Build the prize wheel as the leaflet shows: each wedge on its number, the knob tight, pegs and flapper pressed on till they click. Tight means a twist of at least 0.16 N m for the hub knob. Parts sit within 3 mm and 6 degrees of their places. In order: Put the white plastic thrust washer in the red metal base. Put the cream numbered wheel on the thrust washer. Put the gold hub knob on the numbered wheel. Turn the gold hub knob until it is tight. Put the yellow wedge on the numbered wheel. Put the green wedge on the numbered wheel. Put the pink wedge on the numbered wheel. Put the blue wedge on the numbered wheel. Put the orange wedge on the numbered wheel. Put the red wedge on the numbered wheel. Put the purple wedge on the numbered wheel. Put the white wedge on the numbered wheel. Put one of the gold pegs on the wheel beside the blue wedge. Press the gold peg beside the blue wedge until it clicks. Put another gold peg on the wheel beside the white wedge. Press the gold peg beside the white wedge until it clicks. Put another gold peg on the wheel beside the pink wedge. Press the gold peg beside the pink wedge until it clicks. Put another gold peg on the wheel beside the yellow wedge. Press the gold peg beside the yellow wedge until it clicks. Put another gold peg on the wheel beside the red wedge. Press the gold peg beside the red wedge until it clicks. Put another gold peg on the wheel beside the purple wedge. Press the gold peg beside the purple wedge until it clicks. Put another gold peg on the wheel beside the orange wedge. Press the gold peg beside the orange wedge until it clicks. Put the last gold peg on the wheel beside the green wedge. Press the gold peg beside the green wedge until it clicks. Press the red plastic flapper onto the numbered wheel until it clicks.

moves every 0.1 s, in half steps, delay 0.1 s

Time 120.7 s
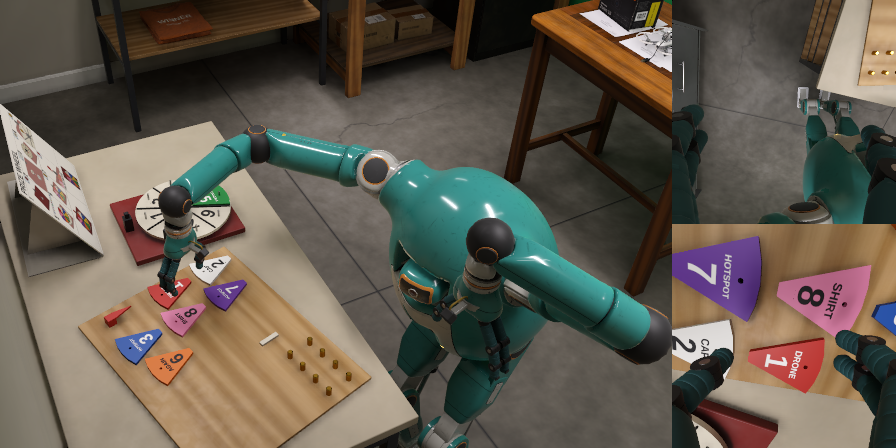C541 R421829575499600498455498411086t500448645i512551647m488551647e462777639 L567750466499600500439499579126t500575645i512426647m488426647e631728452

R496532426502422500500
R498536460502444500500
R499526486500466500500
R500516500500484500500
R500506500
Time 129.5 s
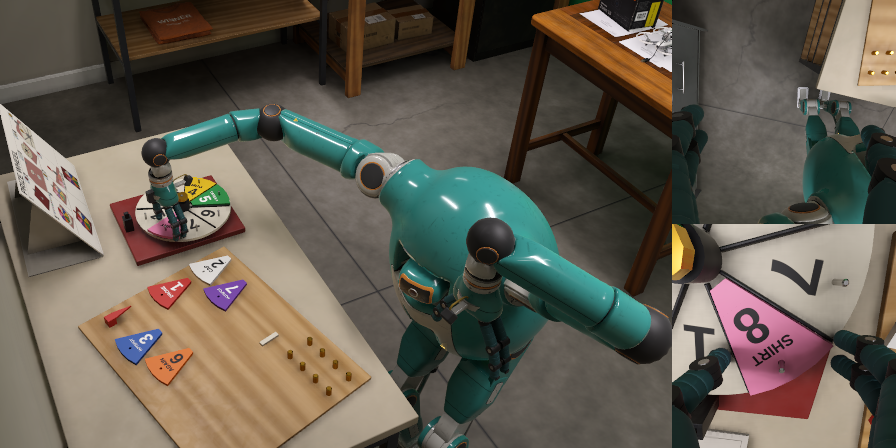C541 R402837632501600497565497424086t500447645i512550647m488550647e472771658 L567750466499600500439499579126t500575645i512426647m488426647e631728452

hold
Rt500501500
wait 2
R500496500
R500490500
R500478500
R500470498
R497470484500508500500e496488492
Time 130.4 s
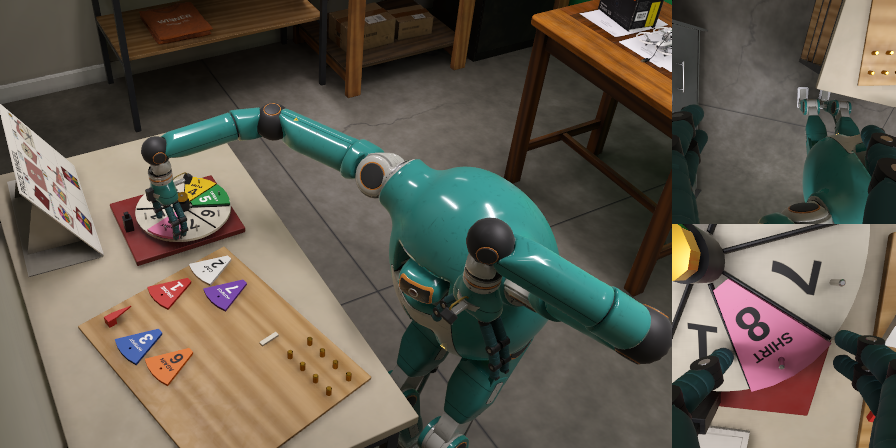C541 R402835632501600497565497424085t500448645i512550647m488550647e472770658 L567750466499600500439499579126t500575645i512426647m488426647e631728452

R496478470500520500500e491490486
R496488458500540500500e487502483
R493496454500560500500
R493500452500580500500
R495498452500592500500
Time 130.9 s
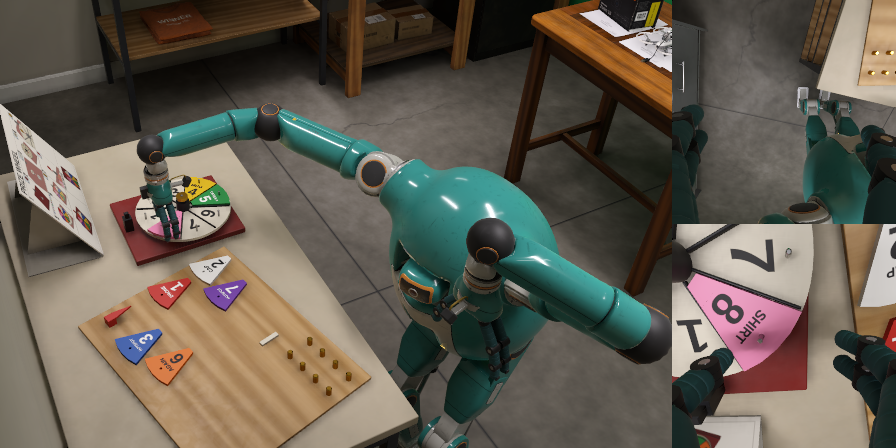C541 R401830624501600497542497409085t500448645i512550647m488550647e470770654 L567750466499600500439499579126t500575645i512426647m488426647e631728452

R495500452500598500500
R495500454500600500500
R495500452500600500500
R495500452500598500500
R493502452502598500500
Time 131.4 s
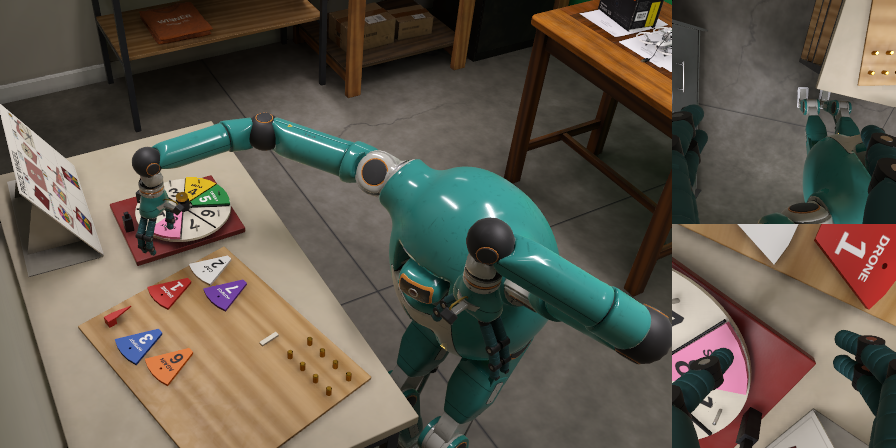C541 R400829610499600497448497415085t500448645i512550647m488550647e465774647 L567750466499600500439499579126t500575645i512426647m488426647e631728452

R493502452502600500500e486506467
R495500452500600500500e484504467
R495498454500598500500e486506467
R495502454500598498500e484510459
R493498452500598500500
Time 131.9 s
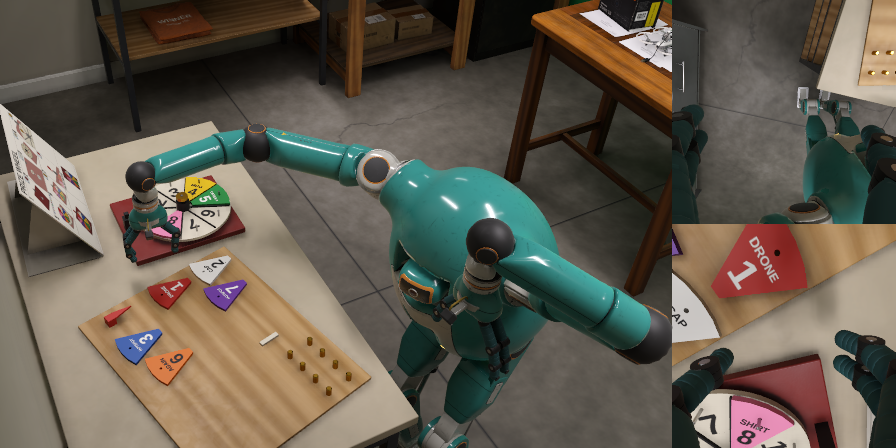C541 R398830597499600499401498490085t500448645i512550647m488550647e461776637 L567750466499600500439499579126t500575645i512426647m488426647e631728452

R496502456502590498500
R496502464502576498500
R497500476500554500500
R497500486500534500500
R500500494500516500500
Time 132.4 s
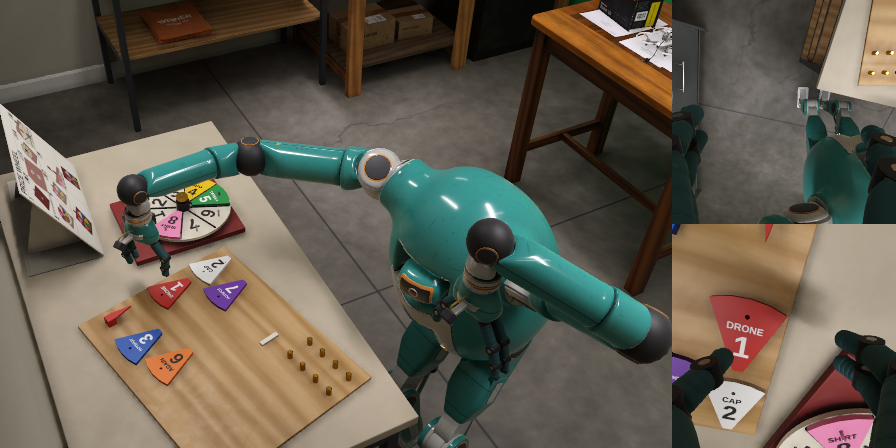C541 R397830588500600500415500552085t500448645i512550647m488550647e459777630 L567750466499600500439499579126t500575645i512426647m488426647e631728452

hold
R500500500
R500500500500500500500
B500500501
B499497510
B497491525
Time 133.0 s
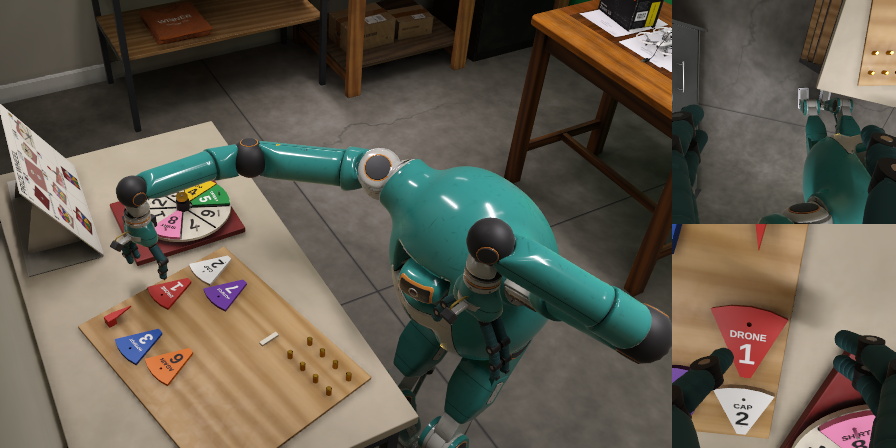C541 R397830586500600500418500557085t500448645i512550647m488550647e458778628 L568750466499600500438499578126t500575645i512426647m488426647e632728453

B494484542
B493479556
B492476565
B492475566
B493477562
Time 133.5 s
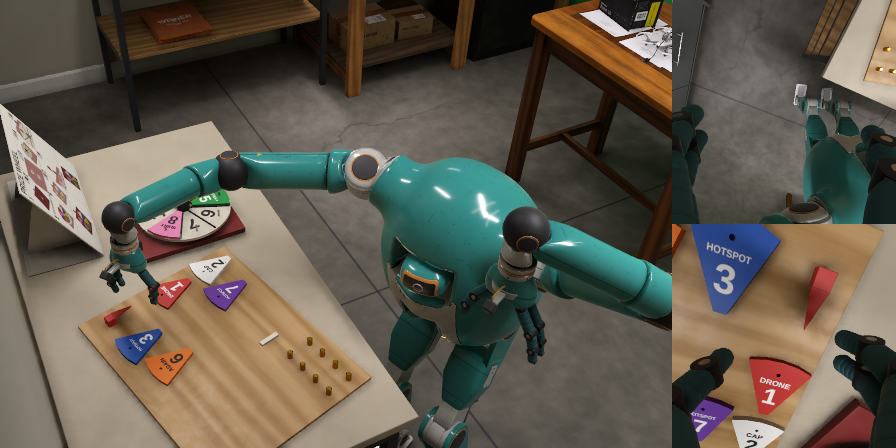C541 R394830558500600500408500539085t500448645i512550647m488550647e445778611 L586750475499600500423499564126t500575645i512426647m488426647e651728475

B494481553
B496486539
B497492522
hold
hold
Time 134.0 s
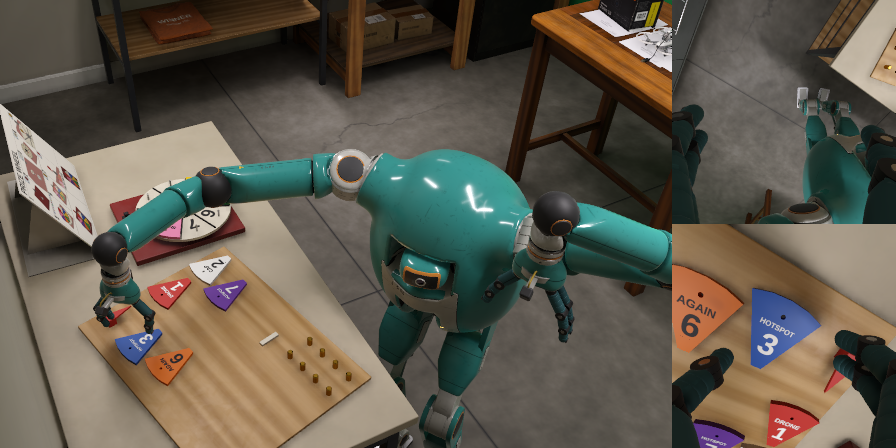C541 R395830540500600500404500528085t500448645i512550647m488550647e439778600 L596750483499600500416499554126t500575645i512426647m488426647e661728490

hold
hold
hold
hold
hold
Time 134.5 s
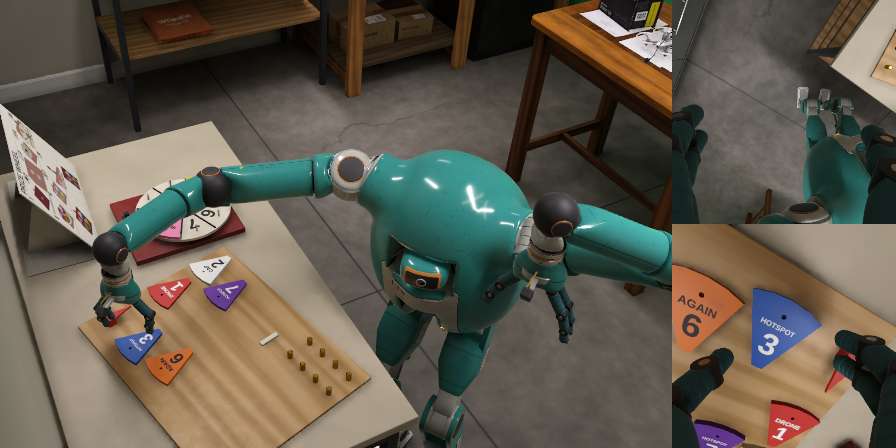C541 R395830541500600500404500528085t500448645i512550647m488550647e440778600 L596750482499600500416499554126t500575645i512426647m488426647e661728490

hold
R500506500
R500516500
R500530500498500502500
R500538498
R500544500498500502500
